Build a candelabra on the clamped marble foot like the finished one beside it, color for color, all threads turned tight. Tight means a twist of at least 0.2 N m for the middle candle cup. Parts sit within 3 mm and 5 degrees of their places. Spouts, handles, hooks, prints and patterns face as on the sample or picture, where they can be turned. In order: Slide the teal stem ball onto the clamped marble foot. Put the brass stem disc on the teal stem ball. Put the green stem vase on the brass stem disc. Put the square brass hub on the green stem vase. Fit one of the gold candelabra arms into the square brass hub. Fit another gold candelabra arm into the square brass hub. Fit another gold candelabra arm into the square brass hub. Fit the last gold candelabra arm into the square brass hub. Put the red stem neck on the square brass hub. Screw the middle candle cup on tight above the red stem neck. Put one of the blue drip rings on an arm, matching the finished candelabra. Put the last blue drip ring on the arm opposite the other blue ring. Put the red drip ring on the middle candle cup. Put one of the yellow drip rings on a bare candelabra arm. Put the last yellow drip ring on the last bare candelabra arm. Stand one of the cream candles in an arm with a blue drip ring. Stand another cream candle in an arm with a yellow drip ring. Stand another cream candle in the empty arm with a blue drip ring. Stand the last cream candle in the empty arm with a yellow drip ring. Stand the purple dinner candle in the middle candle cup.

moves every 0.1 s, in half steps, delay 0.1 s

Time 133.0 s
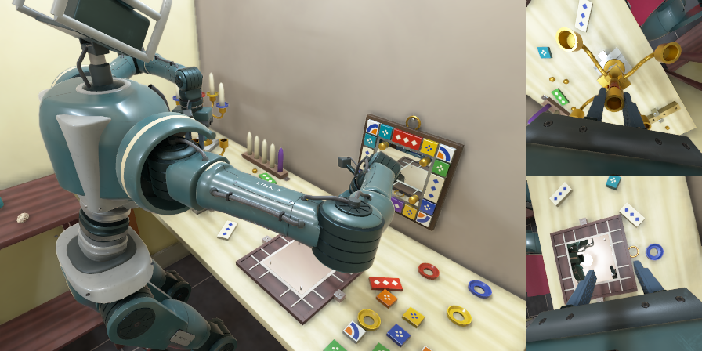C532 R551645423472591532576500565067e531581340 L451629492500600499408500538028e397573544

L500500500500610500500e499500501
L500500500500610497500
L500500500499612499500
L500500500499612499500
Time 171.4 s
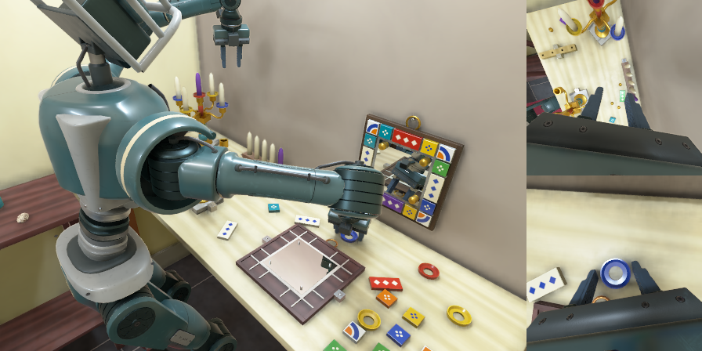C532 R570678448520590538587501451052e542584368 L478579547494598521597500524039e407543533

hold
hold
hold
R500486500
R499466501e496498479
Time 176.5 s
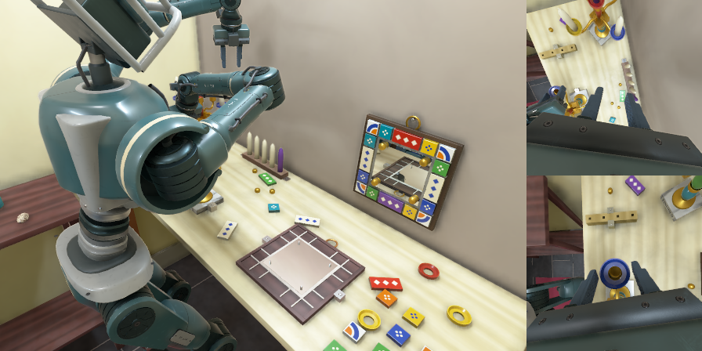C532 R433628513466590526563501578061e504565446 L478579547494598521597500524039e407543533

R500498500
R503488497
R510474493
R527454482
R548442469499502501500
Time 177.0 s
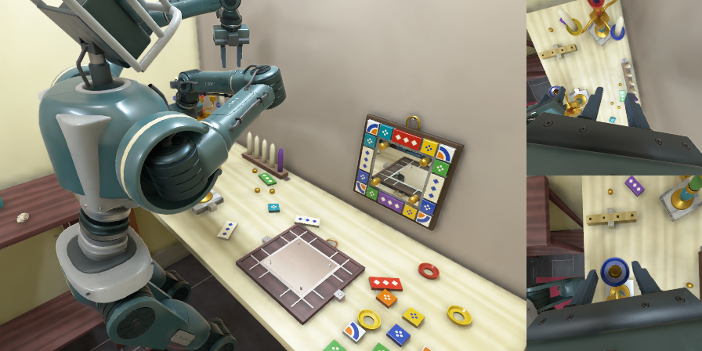C532 R434624512466590526563501578061e507562444 L478579547495598521597500524039e407543533

R572446457500508500500
R592456446500512500500
R604468441500520500500
R609482441499528501500
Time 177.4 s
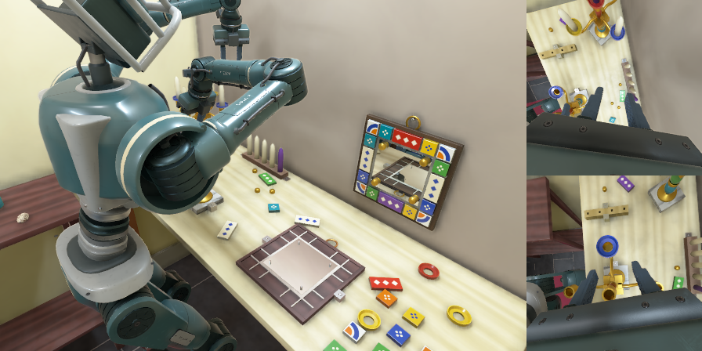C532 R451613502468590529568501573061e522556428 L478579547495598521597500524039e407543533

R612492441497534500500
R608498443499540499500e548480400
R608502443499544499500e539482401
R611504443500546500500e533492398
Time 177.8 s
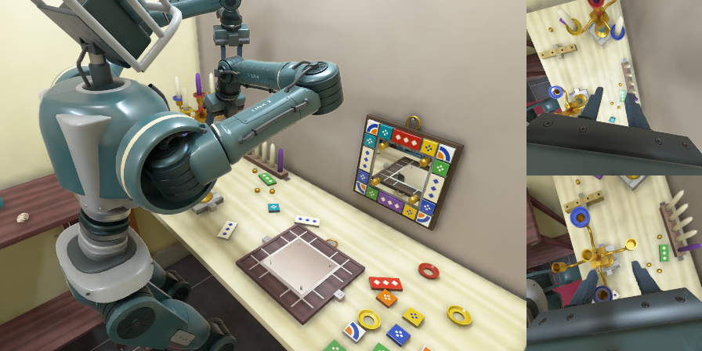C532 R475611489477590536585501552061e533553406 L478579547495598521597500524039e407543533

R611510443500548500500
R612512441499548499500
R612514441497548500500
R612516441497548500503
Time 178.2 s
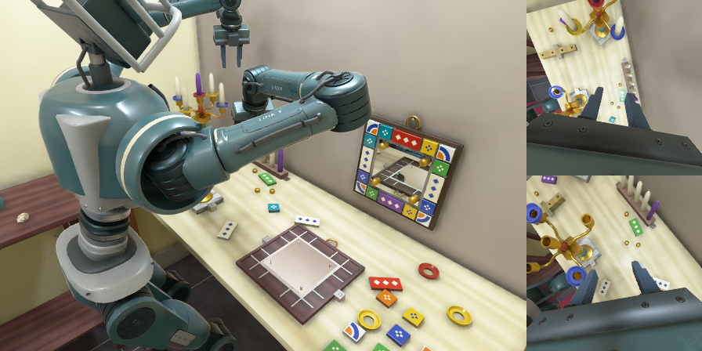C532 R500613476491590542598501519061e539555384 L478579547495598521597500524039e407543533

R608520443499546499500e504514414
R609522441499548499500e498514422
R609522441500548500500e495520428
R609524441499548499500e494522435
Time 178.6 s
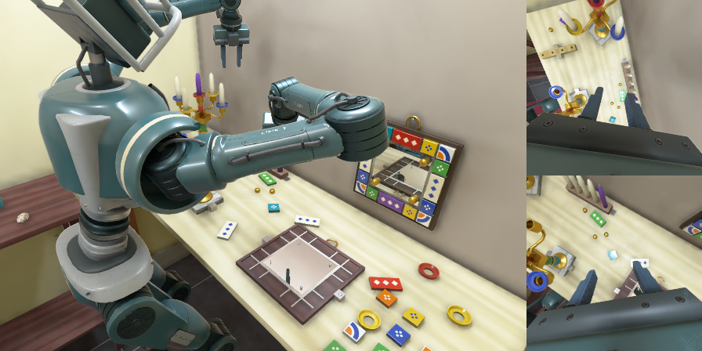C532 R524617464506591542598501483064e539559366 L478579547495598521597500524039e407543533

R609526441499548499500e492524442
R609528441499548499500e492524450
R607532441499546499500e493526460
R608534440499548499503e493522463
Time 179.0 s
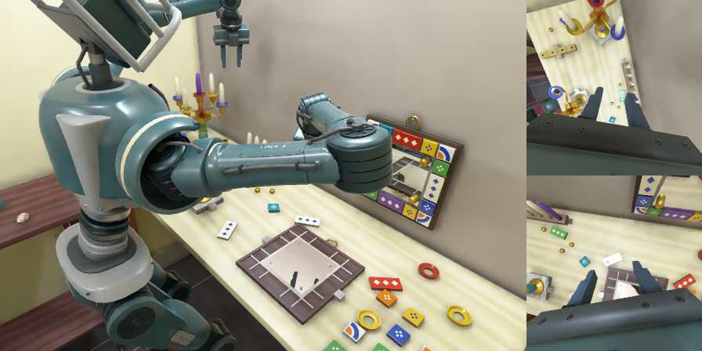C532 R548623451520591536586501449064e537564355 L478579547494598521597500524039e407543533

R608536440500548500500e494520473
R604538441500546500500e495514480
R604540441499548499500
R601542441499548499500
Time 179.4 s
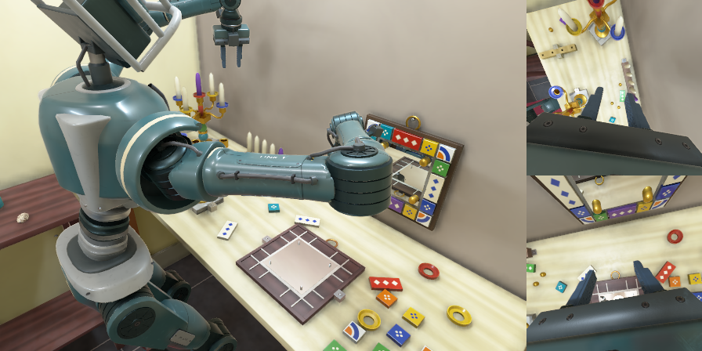C532 R571632437532591527563501422067e536568351 L478579547495598521597500524039e407543533

R601548441499546499500
R597550442500542497500
R597554445500538497500
R592560446500530500500e513514532
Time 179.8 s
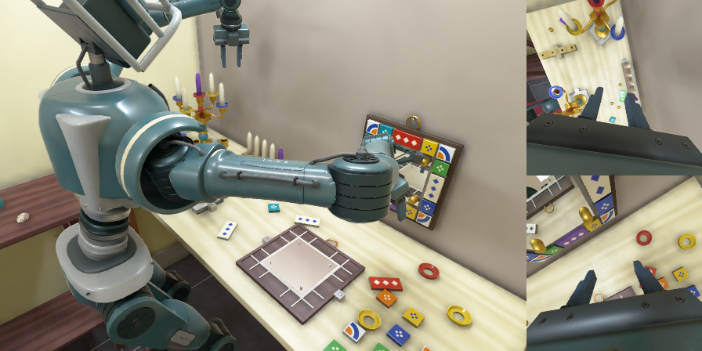C532 R593642424539591514533500405067e538573353 L478579547495598521597500524039e407543533

R588568450500520500500
R584576455501512499500
R566582465
R547580477
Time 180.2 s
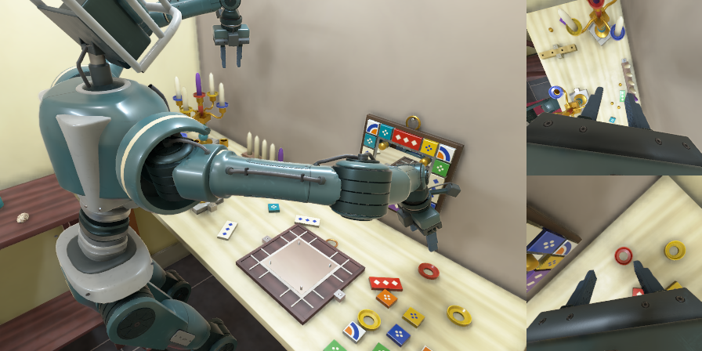C532 R612658413541591508519501402067e540579361 L478579547495598522597500524039e407543533

R526566490
R510546499
R500524503499500499500
R497512503
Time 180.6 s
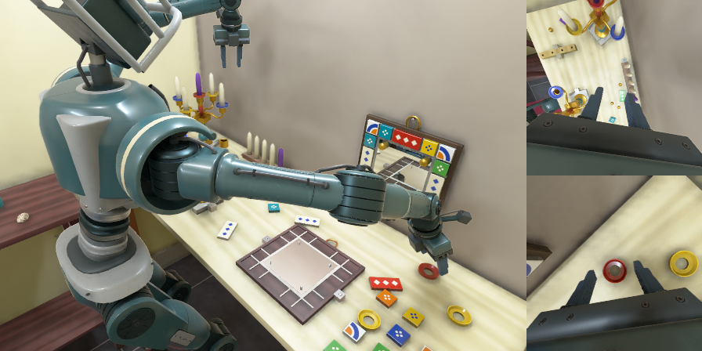C532 R617670411541591509519501402067e541585366 L478579547495598522597500524039e407543533

R500506503
hold
hold
hold
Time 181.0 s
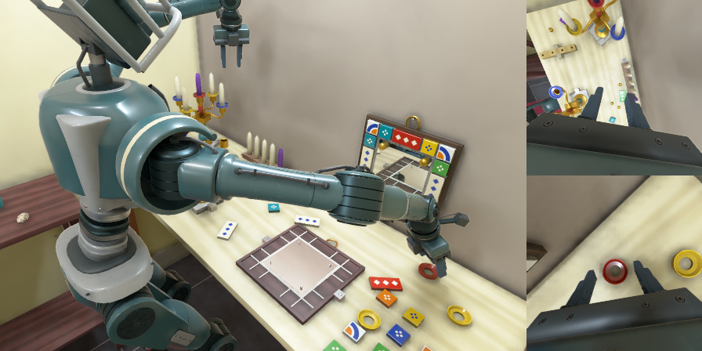C532 R617672411541591508519500402067e541586367 L478579547494598521597500524039e407543533

R500514503
R501528504503500500500
R501532504
R501528501
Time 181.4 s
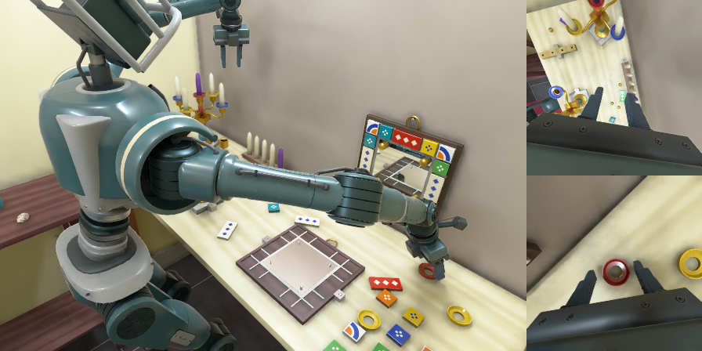C532 R617676412541591509519501402067e541588369 L478579547494598521597500524039e407543533

R500516500
hold
hold
R500500500500498500481
hold
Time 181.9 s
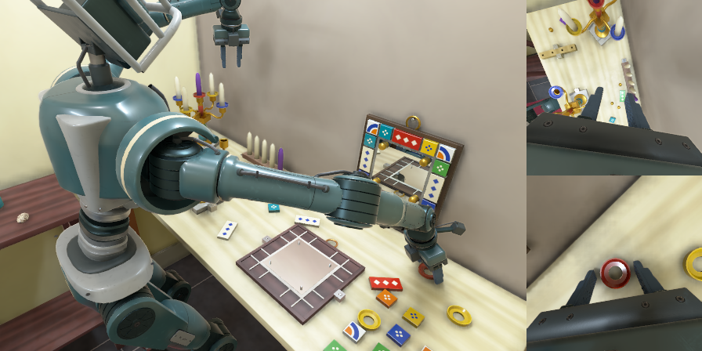C532 R617678412541591509519501402067e541590369 L478579547494598521597500524039e407543533

hold
hold
hold
hold
R494486500
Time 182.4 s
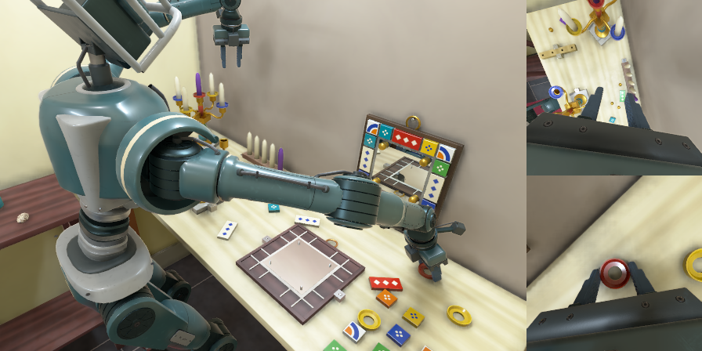C532 R617678412541591509520501402051e541590369 L478579547494598521597500524039e407543533

R487470498
R473446501
R454430507500498500500
R434420518500492500500
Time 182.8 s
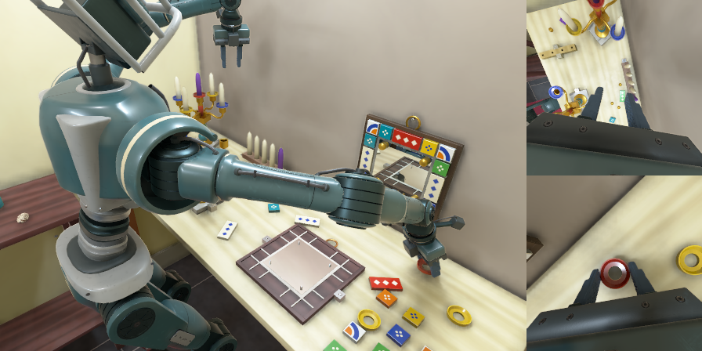C532 R613670412541591510520501402051e540582361 L478579547494598521597500524039e407543533

R420418526499488501500
R411422534499480501500
R405430542500474500500
R401436546500468500500
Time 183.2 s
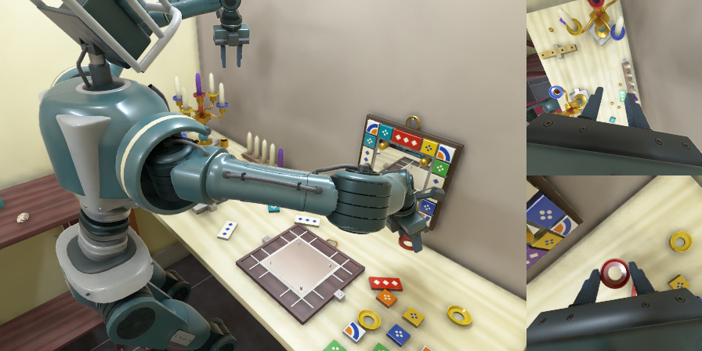C532 R595653418540591514531501405051e536576349 L478579547494598521597500524039e407543533

R398440549499464501500
R397446550499462501500
R396450553500462503500
R395452555500462503500
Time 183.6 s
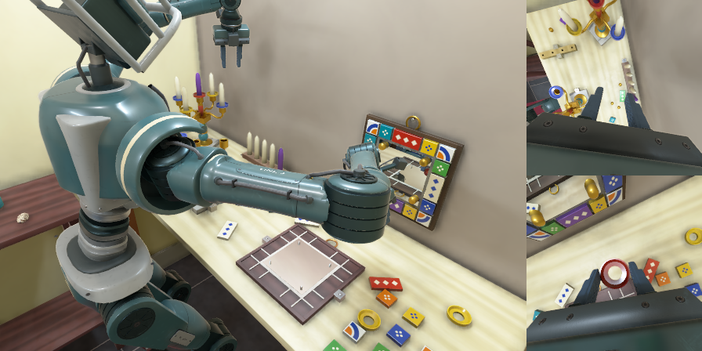C532 R573640429535591524555500417051e534574345 L478579547494598521597500524039e407543533

R396454556500462500500
R392458557500462500500e509476524
R392460557499462501500e513472534
R392462557500462503500e514474541
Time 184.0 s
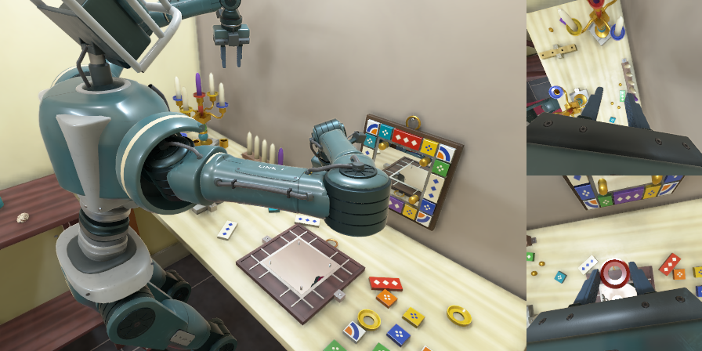C532 R550630441527591532576500435051e536569350 L478579547494597522597500524039e407543533

R393464559501462501500e514470550
R393466559500462500500
R392468557500464500500
R392470557500464503500
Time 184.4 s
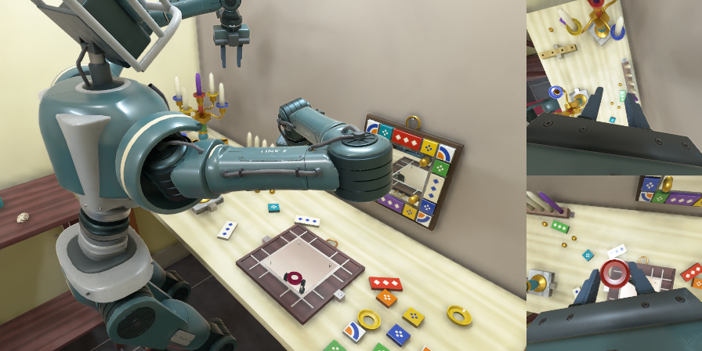C532 R526622454517591538592500460051e539562363 L478579547494598522597500524039e407543533

R393472559500462503500e504466586
R392474560500462500500e498462595
R391474559500462500500e491466599
R391476559501464501500e484472600
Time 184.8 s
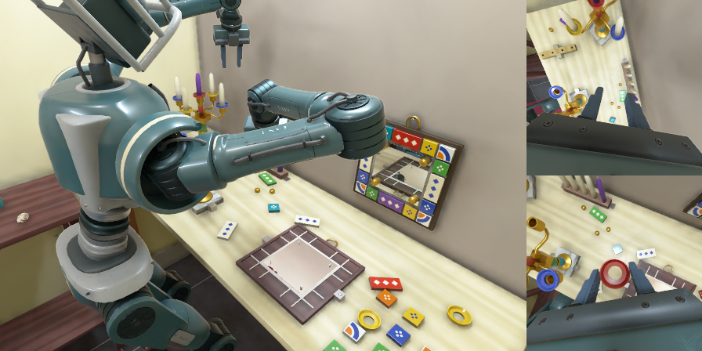C532 R502616466505591541599500487051e539555383 L478579547494597522597500524039e407543533

R389476560501464501500e478472600
R392480560500468500500
R393484559500474500500
R389488560501482501500
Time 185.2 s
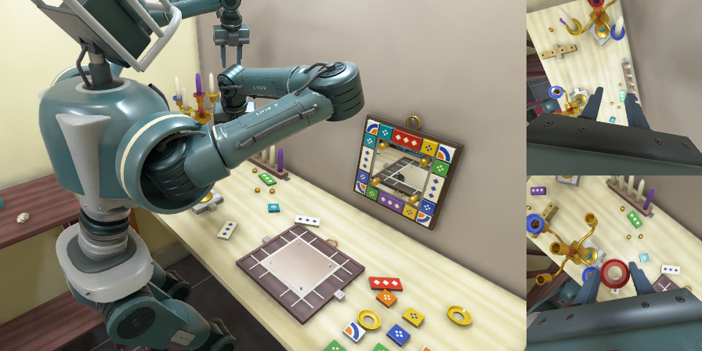C532 R478612479495591541599500512051e532549407 L478579547494597522597500524039e407543533

R395494560501490501500
R405502554e436486590
R424510544e443490570
R451518530
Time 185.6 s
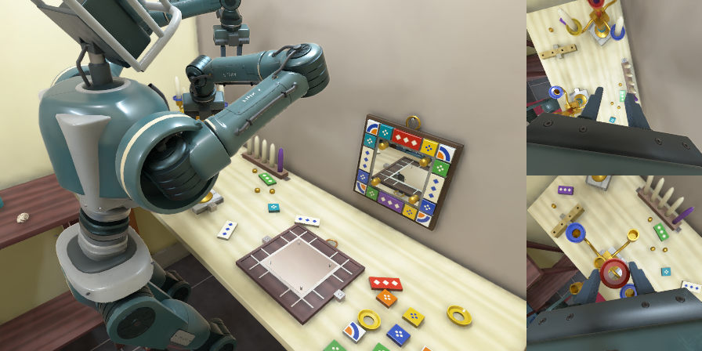C532 R456611491492591540598501519051e519547426 L478579547494598521597500524039e407543533

R477524513
R496522504
R501512501
R500504500
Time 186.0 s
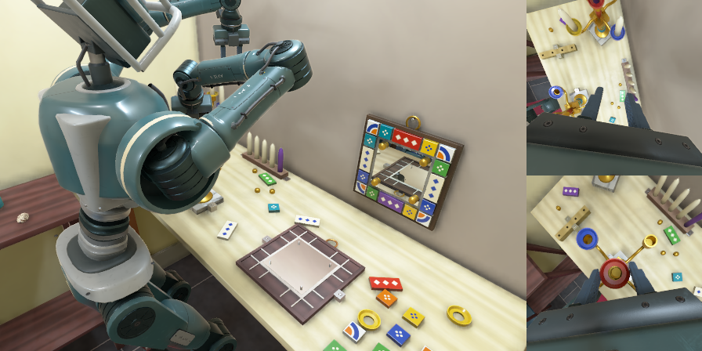C532 R451616494492591541598501518051e516548430 L478579547494598522597500524039e407543533

hold
hold
R500512497
R497524494
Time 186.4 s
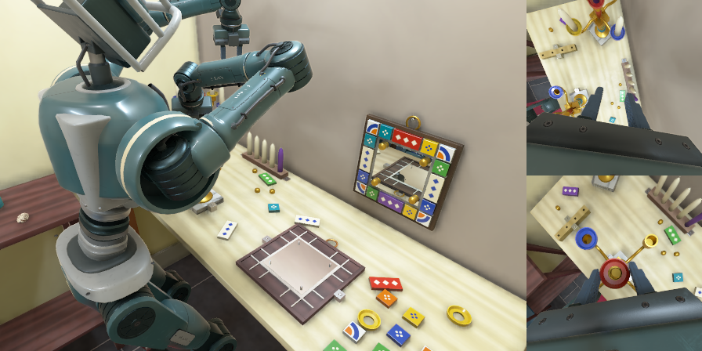C532 R451617494492591541598501519051e516549430 L478579547494598521597500524039e407543533

R497524494500498500500
R500518497
hold
hold
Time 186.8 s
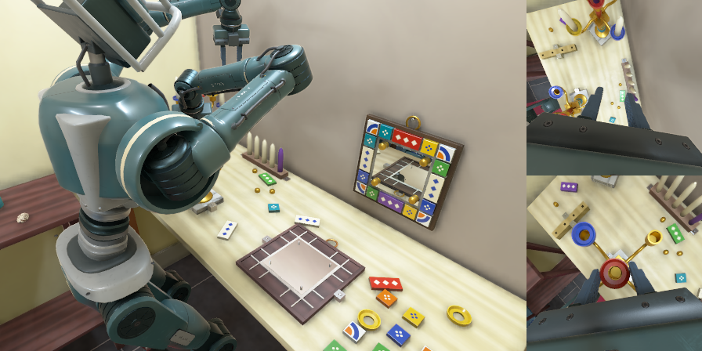C532 R451620493491591541598501519051e517551431 L478579547494598521597500524039e407543533

hold
R503500500500502500510
hold
hold
hold
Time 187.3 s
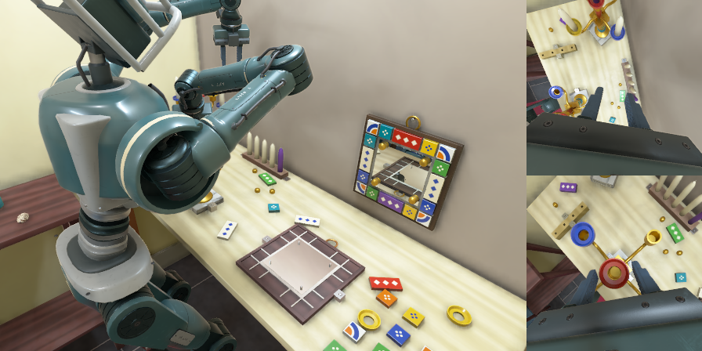C532 R451620493491591541598501519061e517551431 L478579547494598521597500524039e407543533

R500496500
R500484500
R503472497
R517462489
R536458474
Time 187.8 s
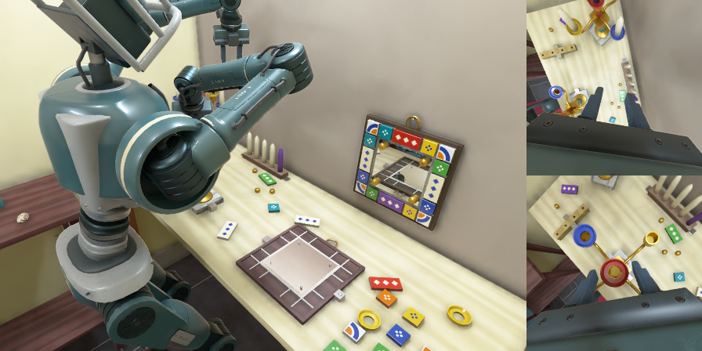C532 R452616493491591541598501519061e518548428 L478579547495598521597500524039e407543533

R565466455500504500500
R590480441500508500500
R603494431503512500500e562502387
R606504428503518500500
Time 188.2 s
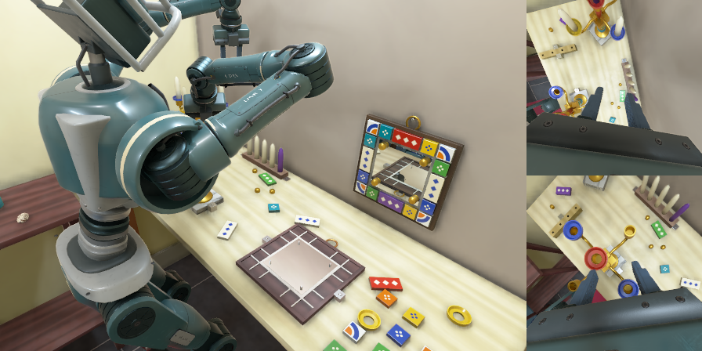C532 R468610483493590542599501515061e530547409 L478579547495598521597500524039e407543533

R608508428503526500500
R608512428503530500500
R608516428503534500500e522530375
R610520430501536499500e511532377
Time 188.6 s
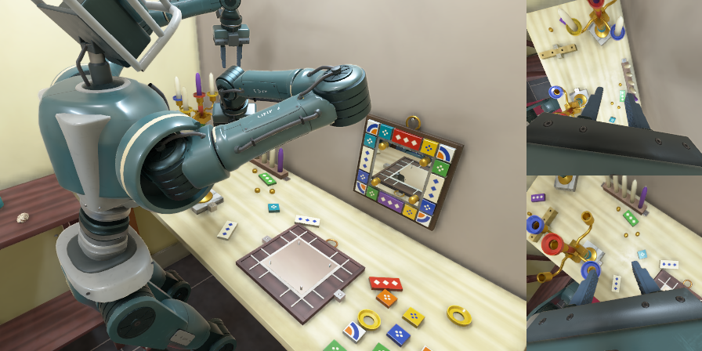C532 R491612467501589545600501495061e538553381 L478579547495598521597500524039e407543533

R608520431503536497500e503540377
R608524428504536499503e490544378
R608526428504536499500
R608526428503536497500
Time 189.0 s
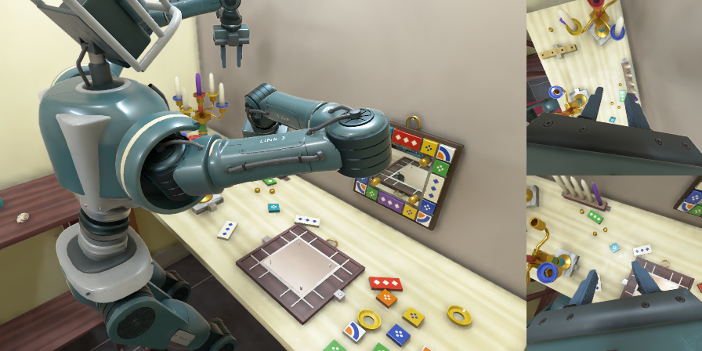C532 R515617452514588546595501469064e536563354 L478579547495598521597500524039e407543533

R608528428503536497500
R607528430503536497500
R606530428503536497500
R606532428502536496500
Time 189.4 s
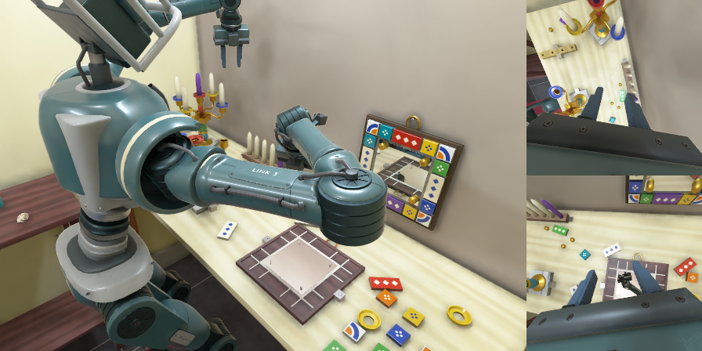C532 R538623436527586543583501445064e528574336 L478579547495598521597500524039e407543533

R607534427502536496500
R606534428503534497503
R606536428503536497500
R606538428502536496500
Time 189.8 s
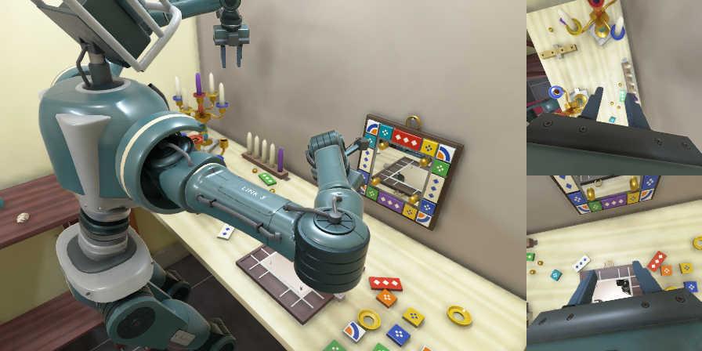C532 R561630420539585536566501425067e521579327 L478579547495598521597500524039e407543533

R603540428502536496500
R603540428503536494500
R601544430503534494500
R600546431502534496500
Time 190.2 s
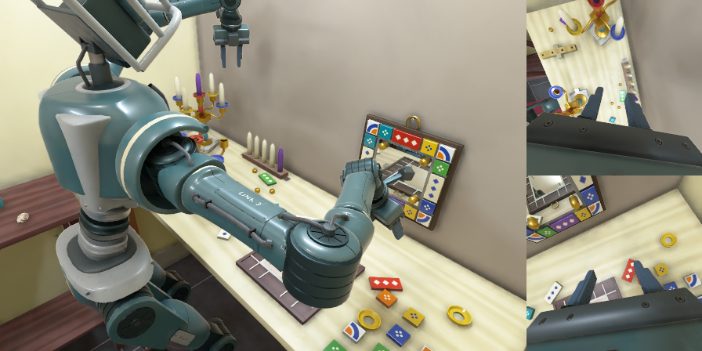C532 R584639404550583525543501410067e520581326 L478579547495598521597500524039e407543533

R598550432502530496500
R597554434500526497500e526492528 Le500500500
R593558438500518497500e531494536
R590560441500512497500e535502544
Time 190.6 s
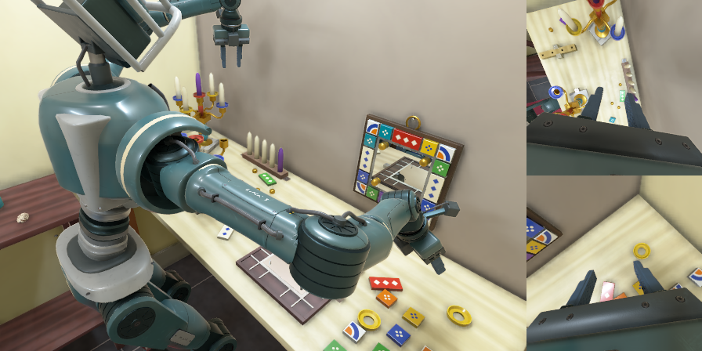C532 R605651389556582514523501403067e526580332 L478579547495598522597500524039e407543533

R577572447e534512548 Le500502500
R561572462
R536562480500500497500
R517546495
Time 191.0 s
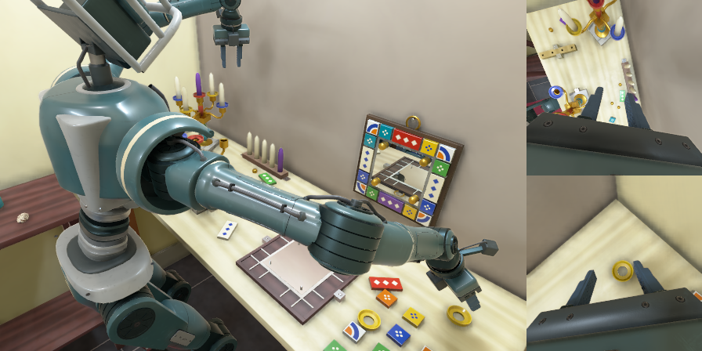C532 R621666378557581512520501402067e532583342 L478579547495597522597500524039e407543533

R504528502
R500514503
R500506503e499506501
Re499508499
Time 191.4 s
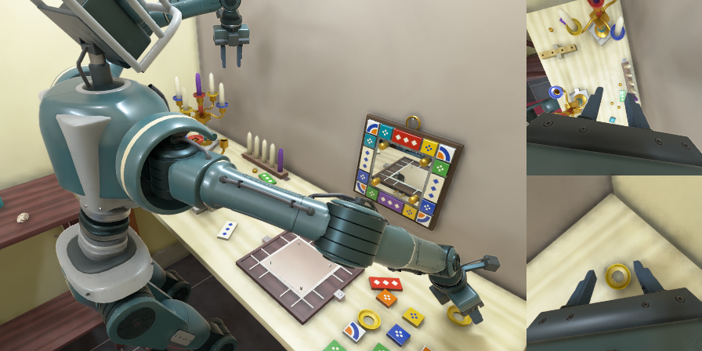C532 R622671378558581512520501402067e533585344 L478579547494598521597500524039e407543533

hold
hold
hold
hold
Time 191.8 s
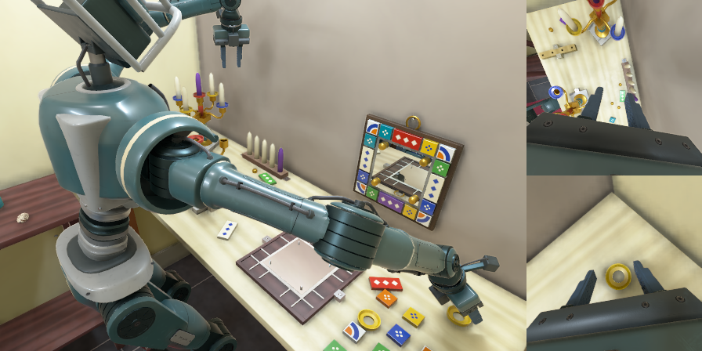C532 R622671378558581512520500402067e533586344 L478579547494598521597500524039e407543533

R497512497
R496526496
R496530496
R497526500
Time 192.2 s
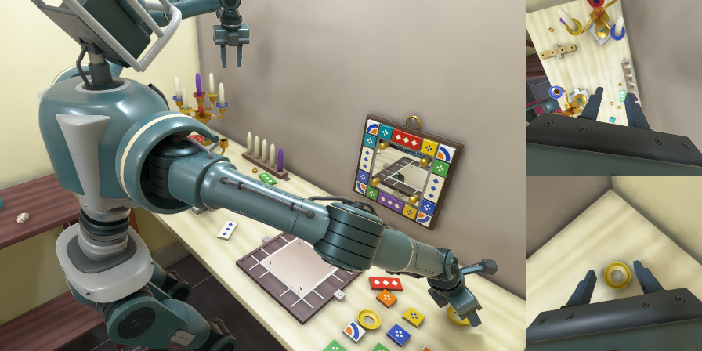C532 R621675378558581512520501402067e534587345 L478579547494598521597500524039e407543533

R500516500
hold
hold
R499500501501500501481
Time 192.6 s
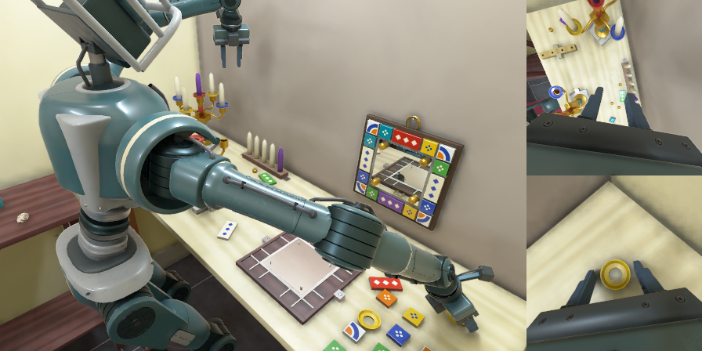C532 R621678378558580512520501402067e534588346 L478579547494598521597500524039e407543533

hold
hold
hold
hold
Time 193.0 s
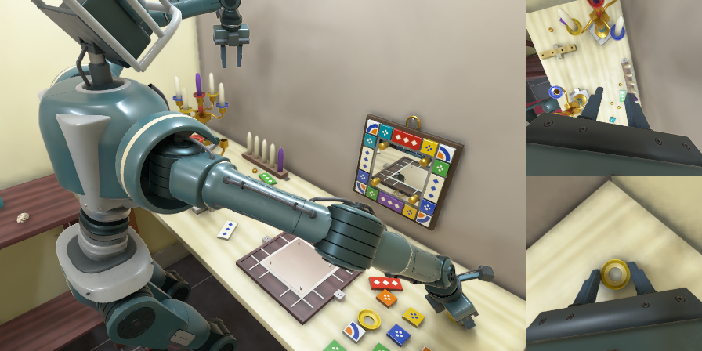C532 R621678378558581513520501402051e534588346 L478579547494598521597500524039e407543533

hold
R493488498
R483472497
R463452502500498500500
R442436511500494500500
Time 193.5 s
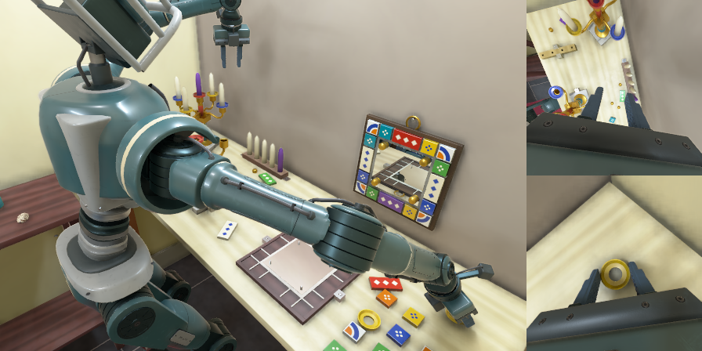C532 R618674377557581512520501402051e531585340 L478579547494598521597500524039e407543533

R421430522500486500500
R408432534499478501500
R400438545499466501500
R398444552501454501500
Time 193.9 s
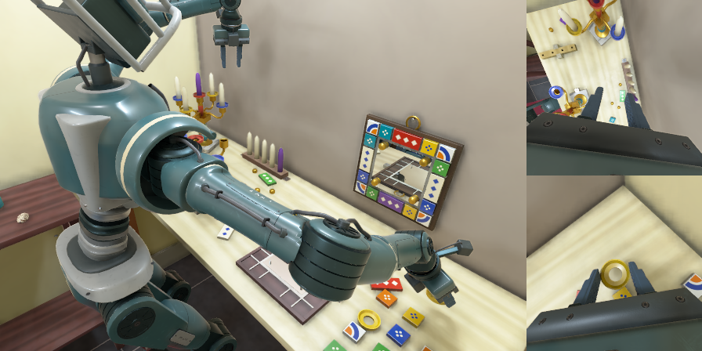C532 R601659383556581519532500405051e519582324 L478579547494598521597500524039e407543533

R396448556501444501500
R395454557499436501500e450504464
R392458560499432501500e459508470
R392460560501430501500
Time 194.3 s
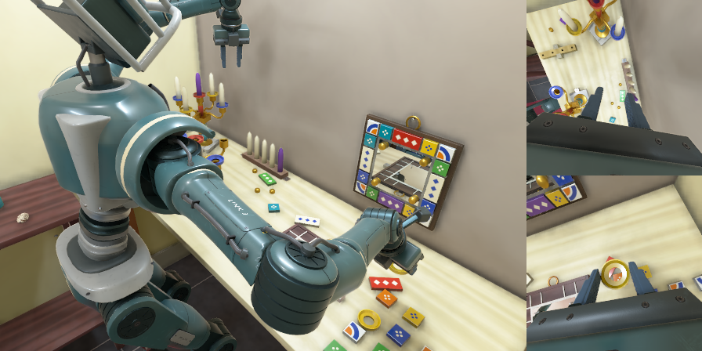C532 R578648395543581540568500427051e508582316 L478579547494598521597500524039e407543533

R392462560501430501500
R389464560501428501500
R389466560500428503500
R391468559500430503500
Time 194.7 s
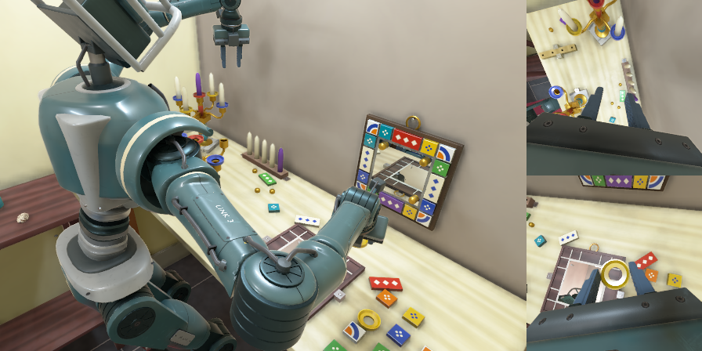C532 R555639407517581556595500470051e505582314 L478579547494598521597500524039e407543533

R391468559501430501500
R391468559501430501500
R389470557501430501500
R389472557500430500500
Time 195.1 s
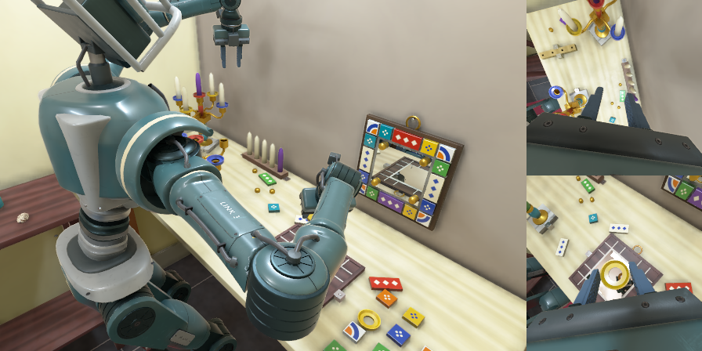C532 R531632420487581557598501522051e513581319 L478579547494597522597500524039e407543533

R391474556500432500500
R392474555500432503500
R394474553500432503500e575476594 Le500500500
R395476552501432501500e573468613
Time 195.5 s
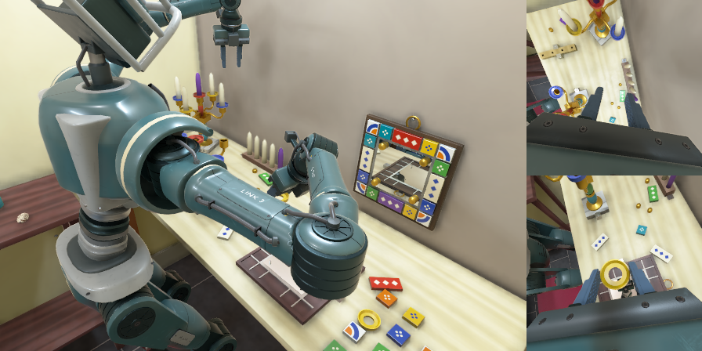C532 R507626432460581542574502567051e529578336 L478579547494597522597500524039e407543533

R395478552500432500500e568468631
R395480552500432500500e557474649
R398480552501434501500e540478660
R398480552501432501500e524480666
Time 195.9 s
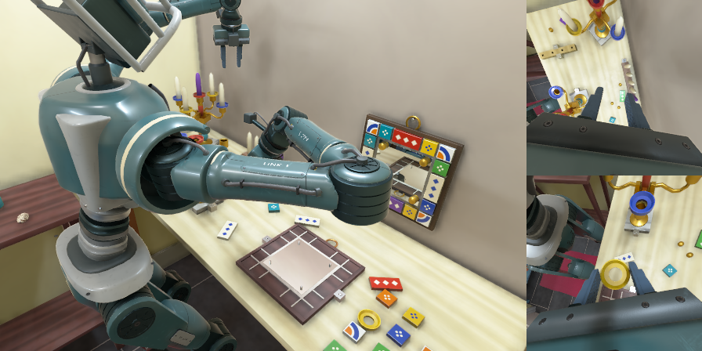C532 R484622443444581517531501595051e541571368 L478579547494597522597500524039e407543533

R399482551501434501500e501486674
R398484555501438501500e480492678
R398486558501446501500e462492664
R396488559500456500500
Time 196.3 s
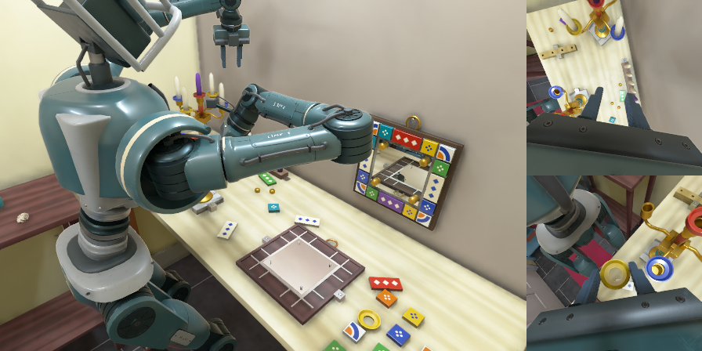C532 R462618455442581489483501599051e538569405 L478579547494597522597500524039e407543533

R395492560500470500500
R395496563501484501500
R406504558501494501500
R422512548e441502569
